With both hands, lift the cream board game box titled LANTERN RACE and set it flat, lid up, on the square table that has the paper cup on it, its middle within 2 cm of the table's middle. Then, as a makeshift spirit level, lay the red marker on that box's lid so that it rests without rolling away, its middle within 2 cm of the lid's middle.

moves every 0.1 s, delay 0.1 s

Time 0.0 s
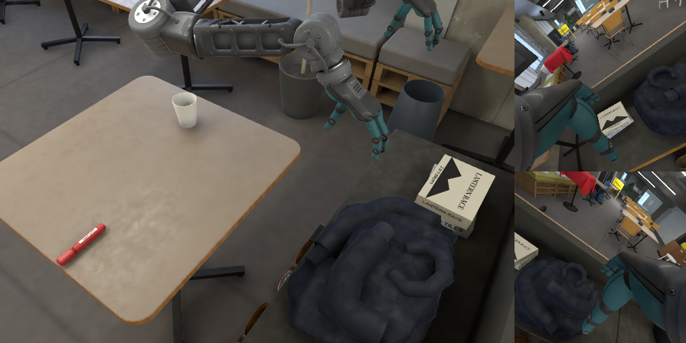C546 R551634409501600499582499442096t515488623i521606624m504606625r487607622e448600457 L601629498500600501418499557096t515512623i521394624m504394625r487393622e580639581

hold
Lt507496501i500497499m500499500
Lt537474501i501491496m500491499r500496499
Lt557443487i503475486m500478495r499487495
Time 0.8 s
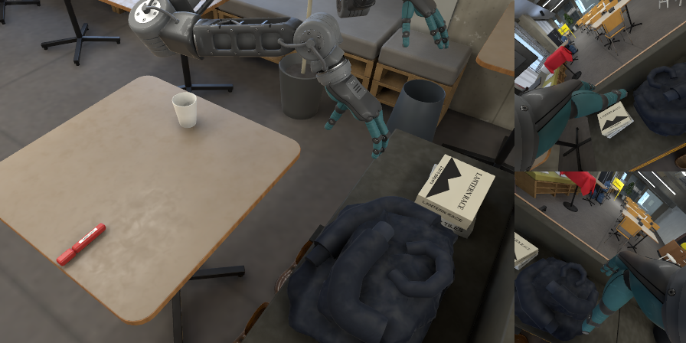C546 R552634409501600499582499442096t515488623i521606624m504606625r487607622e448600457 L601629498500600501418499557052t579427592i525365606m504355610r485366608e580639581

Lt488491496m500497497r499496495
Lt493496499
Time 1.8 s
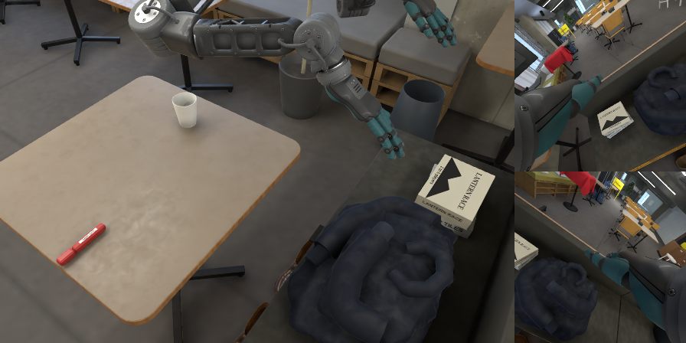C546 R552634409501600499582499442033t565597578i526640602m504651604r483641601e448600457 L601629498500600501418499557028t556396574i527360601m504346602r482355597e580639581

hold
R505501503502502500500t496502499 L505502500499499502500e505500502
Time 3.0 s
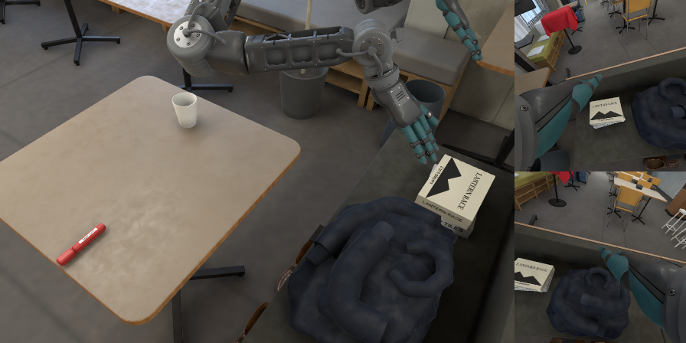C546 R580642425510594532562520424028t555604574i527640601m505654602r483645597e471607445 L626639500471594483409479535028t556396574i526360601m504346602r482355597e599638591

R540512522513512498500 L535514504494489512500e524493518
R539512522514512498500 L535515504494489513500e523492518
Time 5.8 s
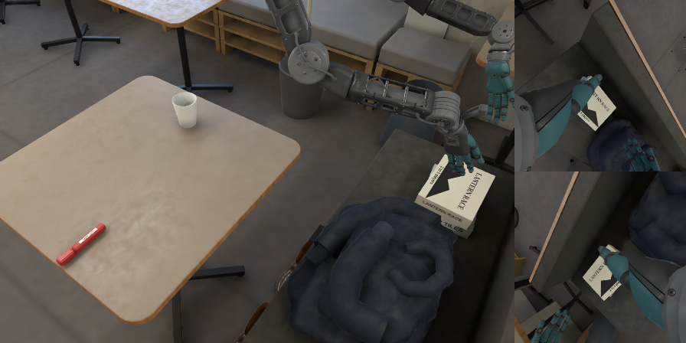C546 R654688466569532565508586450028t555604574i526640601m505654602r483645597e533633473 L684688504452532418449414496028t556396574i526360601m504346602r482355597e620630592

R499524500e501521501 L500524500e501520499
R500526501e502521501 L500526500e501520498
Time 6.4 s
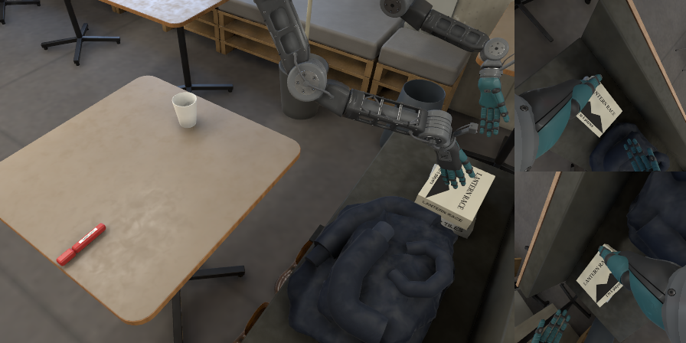C546 R654702467569532565508586450028t555604574i526640601m505654602r483645597e533644474 L684702505452532418449414496028t556396574i526360601m504346602r482355597e620640591

R500520500e500521500 L500521500e500521500
R500520500e500521500 L500520500e500521500
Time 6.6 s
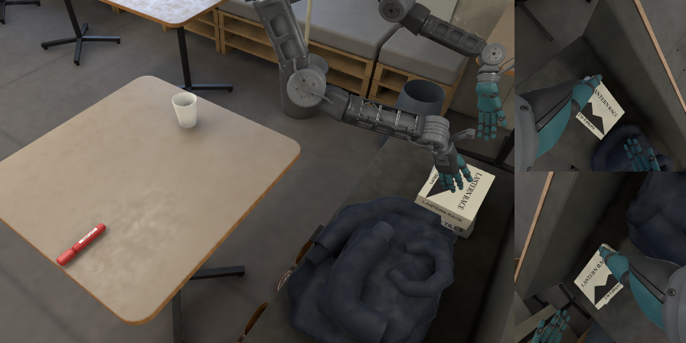C546 R654708467569532565508586450028t555604574i526640601m505654602r483645597e533650474 L684708505452532418449414496028t556396574i526360601m504346602r482355597e620647591

R500520499e500521500 L500519500e500521500
R500520500e500521499 L500520500e500521500
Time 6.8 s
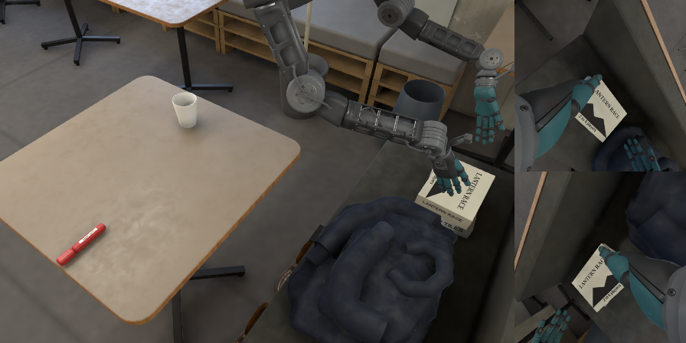C546 R654712466569532565508586450028t555604574i526640601m505654602r483645597e533655474 L684712505452532418449414496028t556396574i526360601m504346602r482355597e620652591

R500520500e500521499 L500521500e500521500
R500520500e500521500 L500521500e500521500
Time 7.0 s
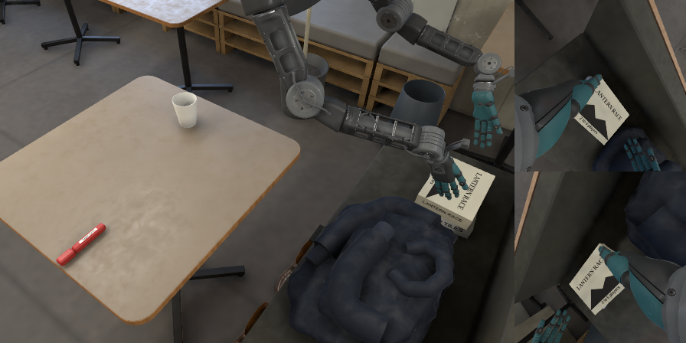C546 R654716467569532565508586450028t555604574i526640601m505654602r483645597e533659474 L684716505452532418449414496028t556396574i526360601m504346602r482355597e620656591

R500519500e500521500 L500518500e500521501
R500515500e498521499 L500514500e499522502
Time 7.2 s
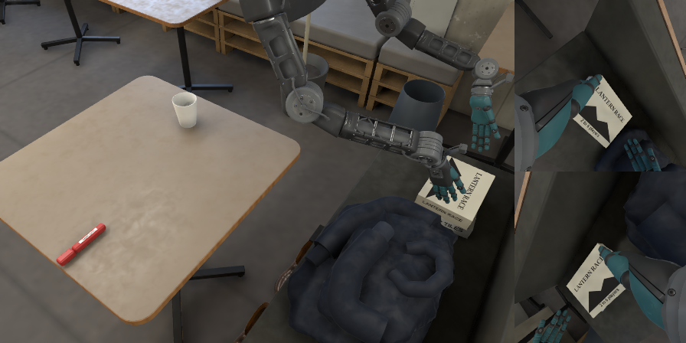C546 R654720467569532565508586450028t555604574i526640601m505654602r483645597e533664474 L684720504452532418449414496028t556396574i526360601m504346602r482355597e620661591

R500508500e498513498 L500508500e500514502
hold
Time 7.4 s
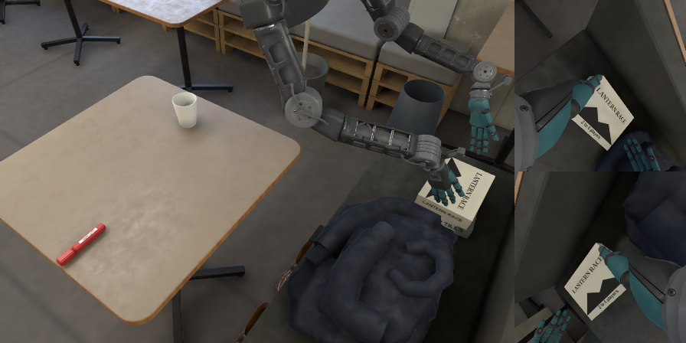C546 R654723466569532565508586450028t555604574i526641601m505654602r483645597e533667473 L684723505453532418449414496028t556396574i526360601m504346602r482355597e620664592

hold
hold
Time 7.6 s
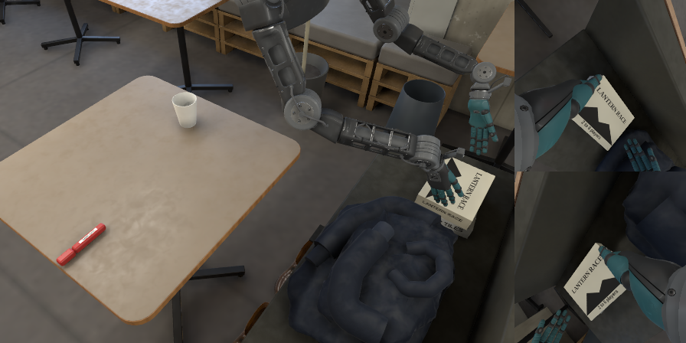C546 R654722466569532565508586450028t555604574i526641601m505654602r483645597e533667473 L684722504452532418449414496028t556396574i526360601m504346602r482355597e620664592

hold
R500502500 L500502500
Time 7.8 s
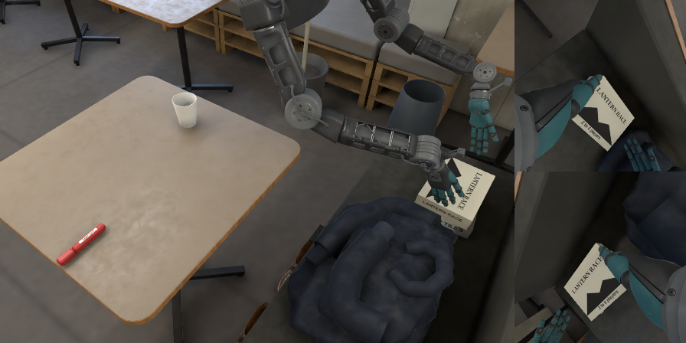C546 R654722466569532565508586450028t555604574i526641601m505654602r483645597e533667473 L684722505452532418449414496028t556396574i526360601m504346602r482355597e620664592

R500507500 L499507499
R500514500 L499514499
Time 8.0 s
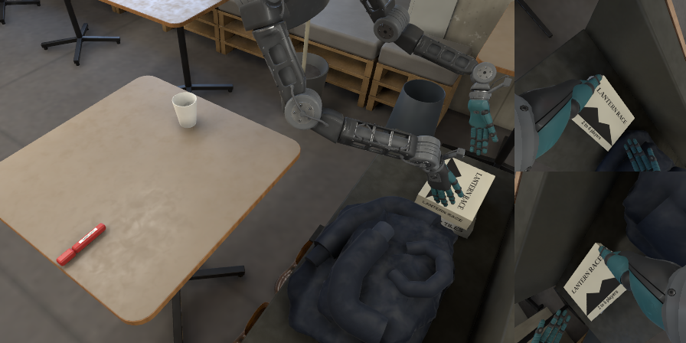C546 R654723466569532565508586450028t555604574i526641601m505654602r483645597e533667473 L684723504452532418449414496028t556396574i526360601m504346602r482355597e620664592

R500520501 L498520498
R499523501 L498523498
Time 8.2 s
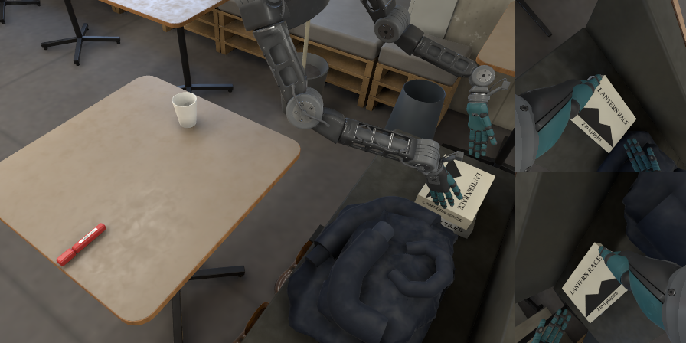C546 R654728467569532565508586450028t555604574i526641601m505654602r483645597e535667475 L684728504452532418450414496028t556396574i526360601m504346602r482355597e621663590

R500525501 L498525497
R502526501 L497526496
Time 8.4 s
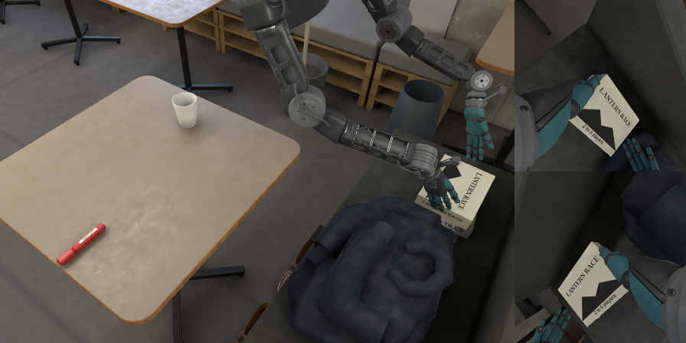C546 R654733467569531565508586450028t555604574i526641601m505654602r483645597e537666476 L683733504452531418450414496028t556396574i526360601m504346602r482355597e622661587

R505520506 L494520492
R508513511 L491512489
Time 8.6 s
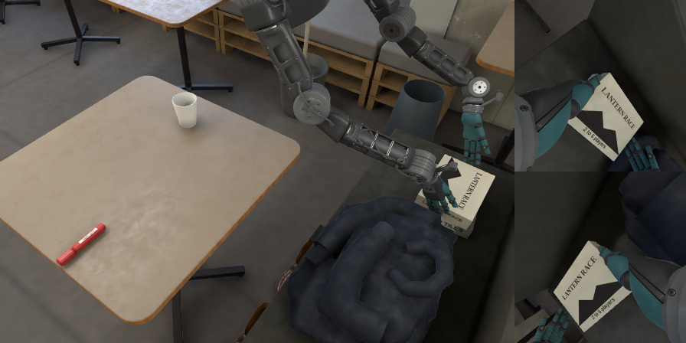C546 R654737467569531565508586450028t555604574i526641601m505654602r483645597e539665477 L682737503452531418450414496028t556396574i526360601m504346602r482355597e623660585

R510505514 L489506487
R510502515i500501498 L489503488
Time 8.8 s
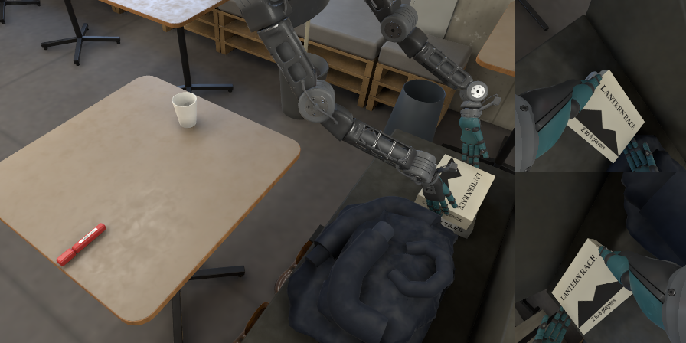C546 R656739469569533564507586449031t555604574i527644597m505655600r483646597e543664479 L680739500453532418449414495030t556396574i526357598m505346601r482355597e622659582

R510499516i500500499m499498502 L488501488i500499499
R510498516m499496504 L488500488499501502500i500503503m500502503
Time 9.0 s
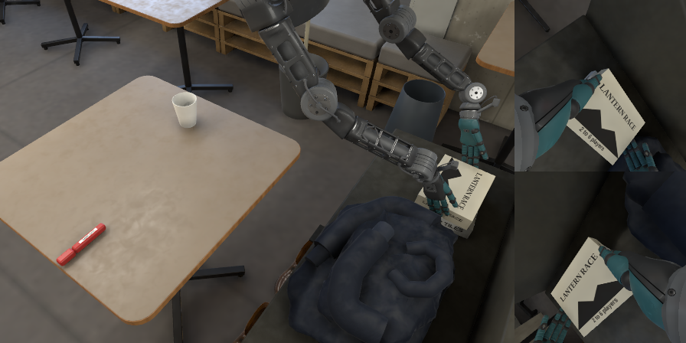C546 R658739470569535563505585447033t555604574i527646593m505657597r483648594e544663480 L680739499454535418448415493032t556396574i526354595m505344598r482353595e621660582

R508498515m499496505r500497504 L489499490i501503503m500504505r500501502
Ri501497503m500494507r500496505 Li501503503m500506507r500504506
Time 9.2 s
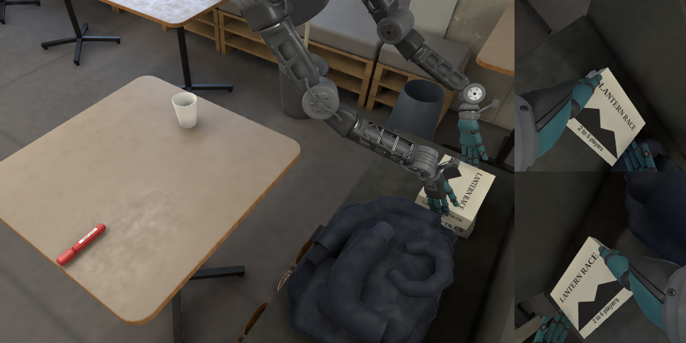C546 R658740471569537562504584446033t555604574i526647592m504657596r482649593e545663480 L679739497455536418447416492034t556396574i527353592m505342596r482351592e620661582

Rm500493508 Li501505504m500507509
Ri501496504m500493509r500495506 L492499494i501504504r500505506
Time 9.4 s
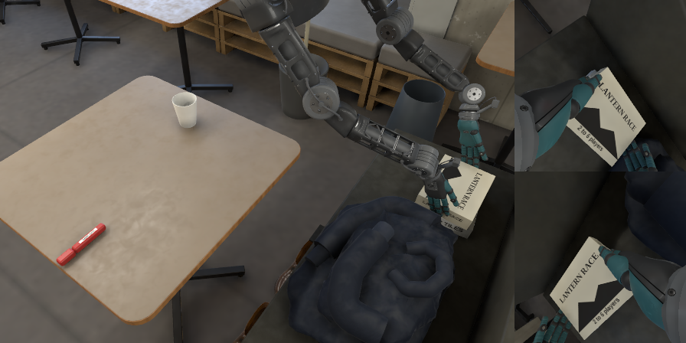C546 R658740471570537562503584446033t555604574i526647592m504657597r482648593e545663480 L679739497455537418447416491034t556396574i527353591m505342596r482351592e620661582

R505496512i501496504m500492510r500494507 Lm499508509r500505507
R505493511i502496504r500493508 L493495495i501505506m499510511r500506507
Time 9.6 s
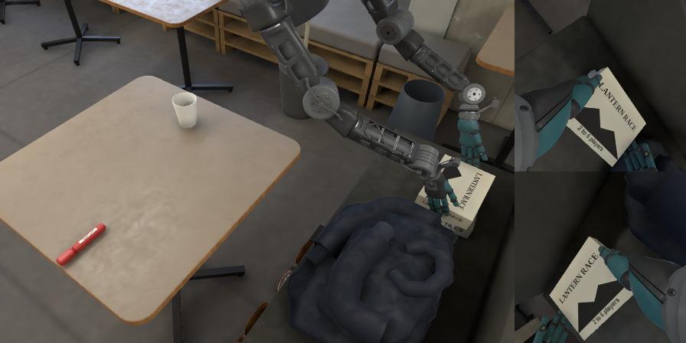C546 R658740471569537561503584446033t555604574i526647592m504657597r482648593e545663480 L679739497455537418447416491033t555396574i527353591m505342596r482351592e620661582

R504489511i502496503r500492509 L493491496i500506507m499511512r500506508
R504483511i502496503m500491510r500492509 L494485496i501506508r500507509
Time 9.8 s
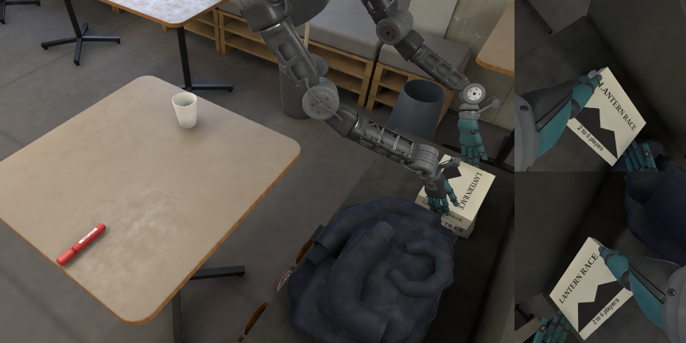C546 R658739471569537562504584446033t555604574i526646593m504657598r482647594e544664480 L679738498455537418447416491033t555396574i527353591m504342596r482351592e620662583

R505477509i502497502m500491511r500492509 L493479494i501506508m499512513r500508509
R506471508i502497502m500490511r500491509 L492474492i501507508m500512513r500508509
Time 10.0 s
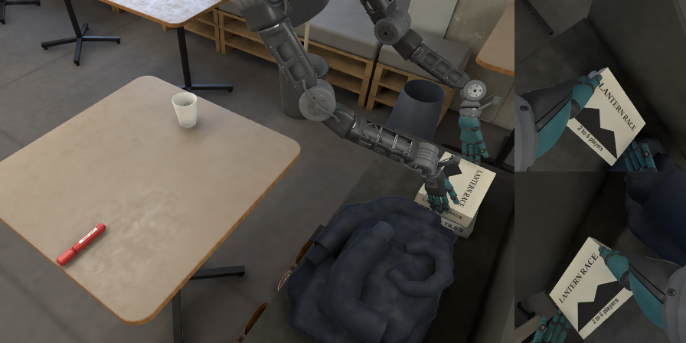C546 R658735471569536562504585447032t555604574i526646594m504656599r482647595e541665479 L679735499455537418447416491032t555396574i527354592m504343597r482352594e618663585

R507466509i503498500r501491509 L493469491m500512513
R507461510i503499499m500489511r501491509 L493464492i501507508m500512513r501509510e497505511
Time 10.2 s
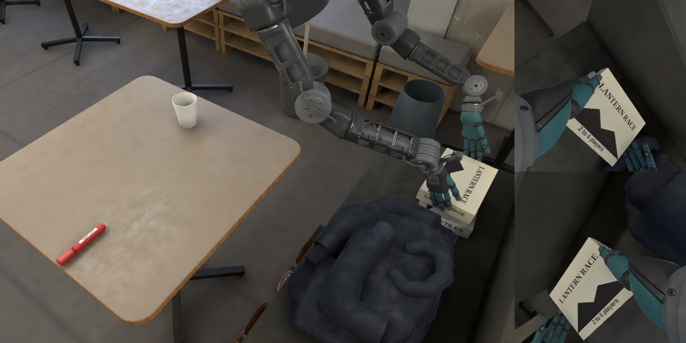C546 R657731471569536562504585447032t555604574i526646594m504656599r482646595e540665478 L679730499455537418447416491032t555396574i527354593m504344598r482353594e618664587

R507457510i503500498m501490511e491501492 L493460492i501506507m499511512r501510510e503502516
R508451510i502499499m501488513r501491509 L492455492e507499518
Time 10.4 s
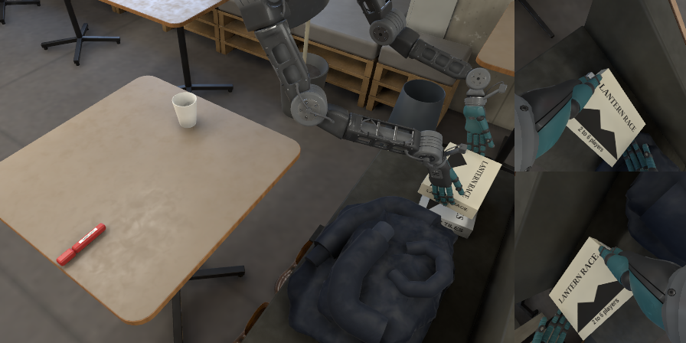C546 R657724471569537562503585447032t555604574i528646592m503656598r481647595e537666477 L679723499456537418447416491031t555396574i527355595m505345599r482353595e617666590

R508446509i501498501r502491510e494496486 L491450492i500506507m499511512r500510510
R504443508i500497503m502487514r502491510e493494481 L488447491i500506507m499512512
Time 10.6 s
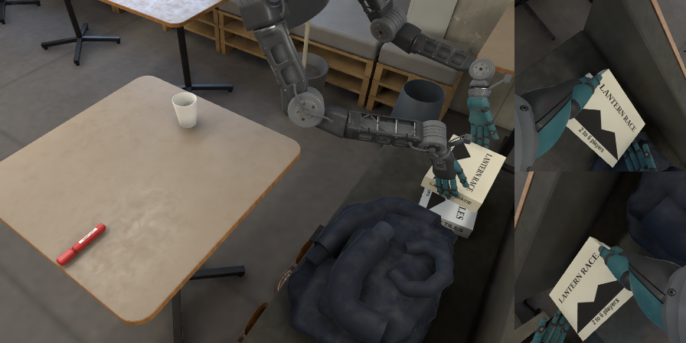C546 R658714471569537562503584447033t555604574i529647590m503657597r481647594e535666474 L679714499456537418447416491030t555396574i527356595m505345600r483355596e619666595

R499443507i499497504m502486515 L484446489495503504500i500507508m499512513
R490445506505498496500i499497504m502485516r502490511 L476448487i500507508
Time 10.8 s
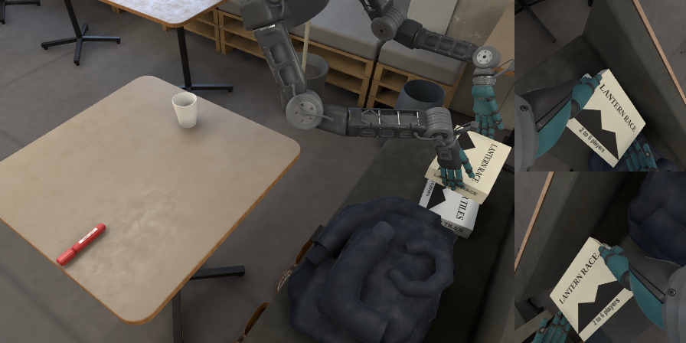C546 R656701470569537562503584446033t555604574i529646591m503657597r481648594e532664468 L678700498456537418447416491030t555396574i527357597m504346601r482355597e620665598

R483448505i499497505m503484516r503490512e483503493 L468451486m499512512e499501505
R474455502i498497505m503484517r503489512 L458459483e496503505
